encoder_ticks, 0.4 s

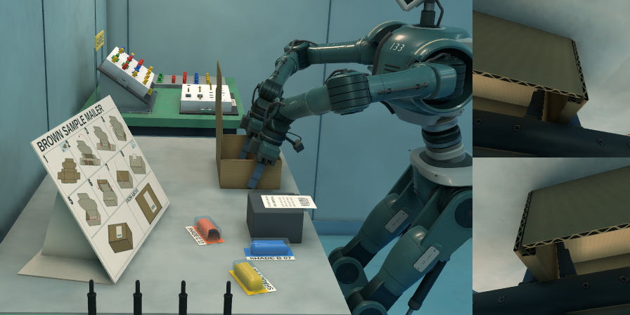R joints 80 34 -100 103 58 -71 75, 502 -117 821, 36 1 -93, -3 100 0, 19. L joints 89 34 -110 105 61 -66 84, 492 127 820, 35 1 -94, -5 100 -1, 20. Torso joints 357. Base. Camera 641 1765 1398, -6 -95 -30, -100 5 4
2963,2440,914,3221,2704,1244,2901,19,3058,2436,792,3248,2745,1298,3003,20,357,0,0,2048

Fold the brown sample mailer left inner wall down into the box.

2977,2442,926,3224,2738,1227,2884,28,3080,2436,813,3241,2806,1271,2973,30,358,0,0,2048
